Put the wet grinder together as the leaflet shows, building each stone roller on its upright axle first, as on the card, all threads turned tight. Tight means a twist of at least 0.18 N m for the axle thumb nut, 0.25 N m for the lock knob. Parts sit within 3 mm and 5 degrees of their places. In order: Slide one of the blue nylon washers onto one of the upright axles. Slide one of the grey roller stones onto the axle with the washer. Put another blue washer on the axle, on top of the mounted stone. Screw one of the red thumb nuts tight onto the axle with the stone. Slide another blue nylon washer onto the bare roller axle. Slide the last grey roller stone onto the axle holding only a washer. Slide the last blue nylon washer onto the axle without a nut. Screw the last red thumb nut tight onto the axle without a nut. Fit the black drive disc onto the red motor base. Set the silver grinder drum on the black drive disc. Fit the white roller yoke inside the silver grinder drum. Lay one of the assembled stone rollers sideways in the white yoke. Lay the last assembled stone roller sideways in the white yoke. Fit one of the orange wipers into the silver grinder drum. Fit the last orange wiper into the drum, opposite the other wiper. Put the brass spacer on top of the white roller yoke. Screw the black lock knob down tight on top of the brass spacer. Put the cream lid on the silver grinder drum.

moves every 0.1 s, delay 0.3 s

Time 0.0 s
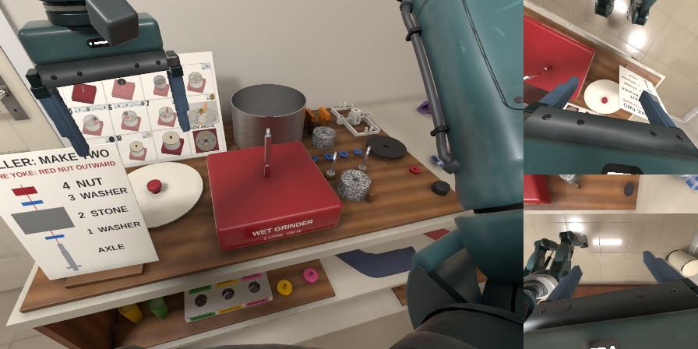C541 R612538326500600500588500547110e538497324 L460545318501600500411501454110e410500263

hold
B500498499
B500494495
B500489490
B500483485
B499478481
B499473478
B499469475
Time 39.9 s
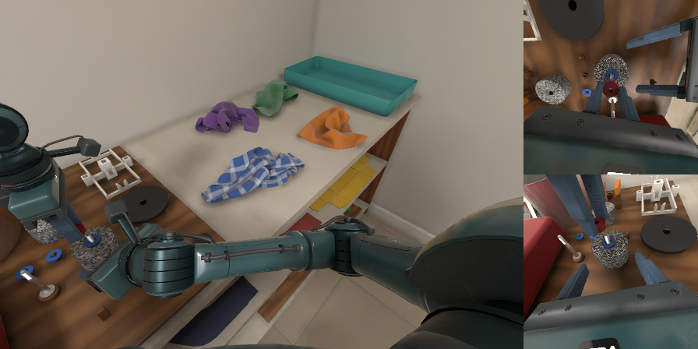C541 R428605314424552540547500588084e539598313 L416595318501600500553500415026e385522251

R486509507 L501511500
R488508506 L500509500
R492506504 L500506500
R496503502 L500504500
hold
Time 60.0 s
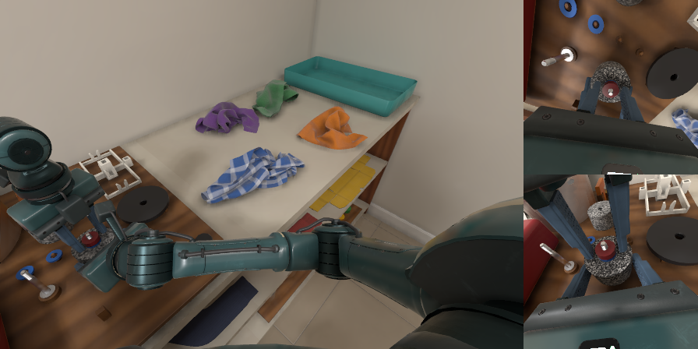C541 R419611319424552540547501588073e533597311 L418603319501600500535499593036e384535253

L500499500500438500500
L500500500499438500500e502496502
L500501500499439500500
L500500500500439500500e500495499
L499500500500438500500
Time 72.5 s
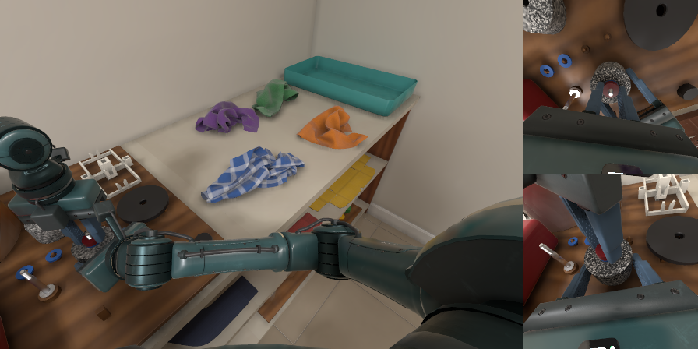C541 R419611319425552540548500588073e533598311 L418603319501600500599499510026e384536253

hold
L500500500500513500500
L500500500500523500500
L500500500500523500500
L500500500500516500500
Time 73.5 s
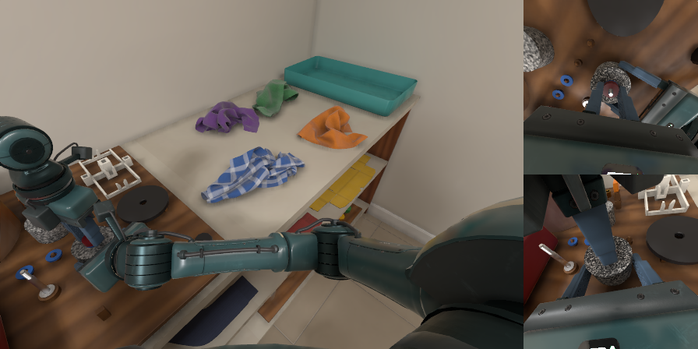C541 R419611319425552541548501588073e533598311 L418603319501600499595499470026e384537253

hold
hold
hold
R501499499 L500499500
R503498498 L500497499e499495498
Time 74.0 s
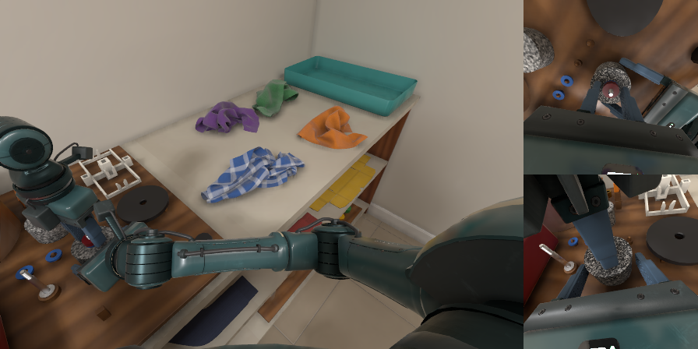C541 R419611319425552540547501588084e533598311 L418603319501600499595499470036e384537253

R508495496 L498492497500499500500e499492498
R513492493 L493488494499497500500
R518489491e512499505 L484488488498494499500
R522486491501499498500 L474491483498490499506
R530484494502496494500 L463501484498484500500
R537483499503494490500 L456511487499480500500
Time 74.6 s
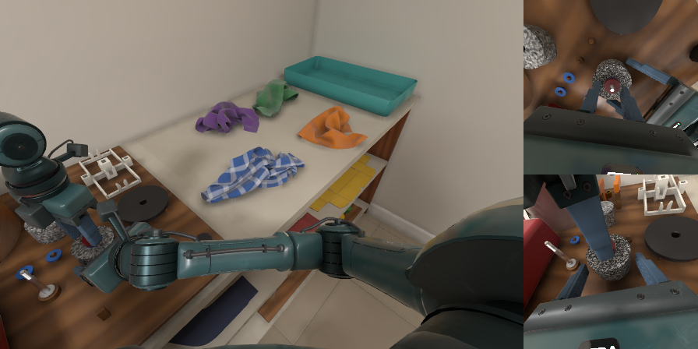C541 R422609317425552540547501588084e535598311 L417600318501600499596499471036e383535252

R545483508503493486500 L454521491500477501500
R550483516504492483500 L455526495501476501500
R553485524503493483500e538464525 L462527498501477501500e495508490
R554486529502495483500 L470524499501481502500
R555486530501497484500 L481516499501487502500
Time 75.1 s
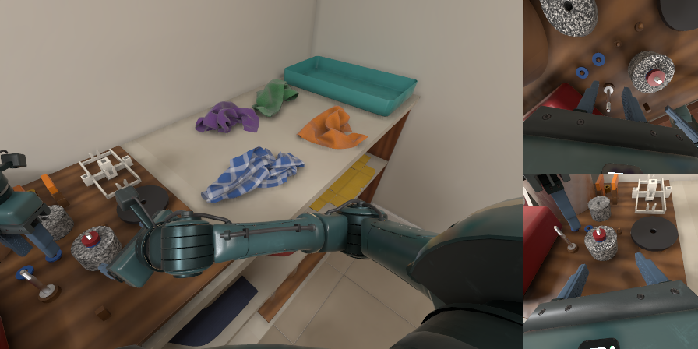C541 R439601316429560537540492591084e546592319 L398603311502600497600498501042e377537241

R555486530501498484500 L490509499501493501500
R555485529500500485500 L497503500
R555485528499502486500
R556484526498503488500
R556483524497504489500 L500500500
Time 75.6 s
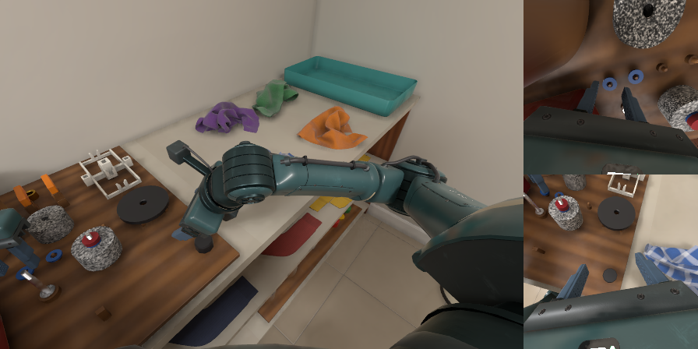C541 R468593330446577534527478594084e567574328 L384613310501600500595499530042e375541238

R557483521497506489500
R558482519498507490500
R558481515499507491500
R559480512499508491500
R559480509499509492500
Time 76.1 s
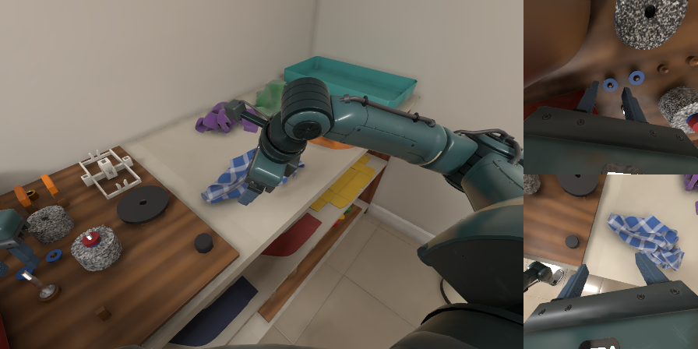C541 R497584343466588533528476593084e587560325 L384614310501600500595499530042e375541237

R559480507499510493500
R559480504500511493500
R559479502501512493500
R558478499501513494500
R559477497501514494500
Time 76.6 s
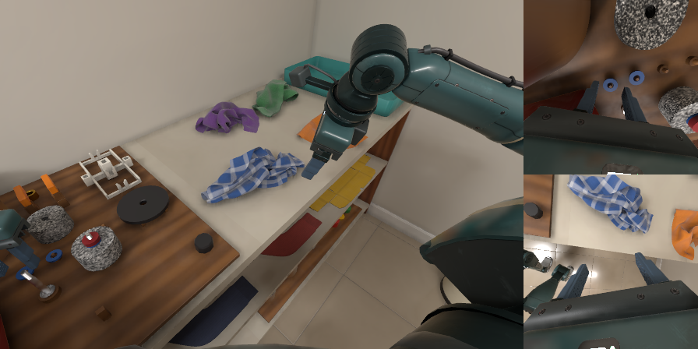C541 R528574349484592535538473589084e606547313 L384614310501600500595499530042e375541237

R558477495502514494500e520479458
R557477494503515495500e517482456
R551480493503514496500e513485459
R543483493503512497500e509488464
R528489496502508498500
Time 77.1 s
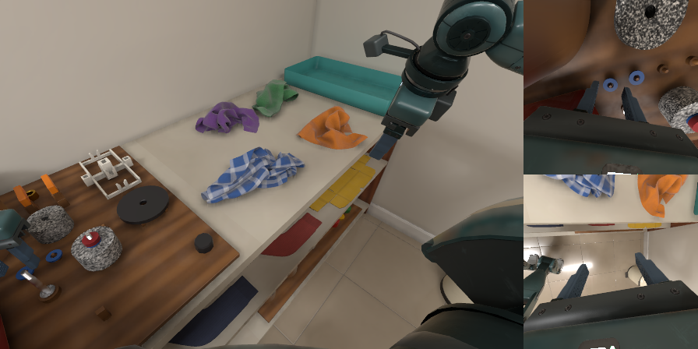C541 R559562348503592539554466577084e620534292 L384614310501600500595499530042e375541237

R515494498501504499500
hold
hold
hold
R500500500
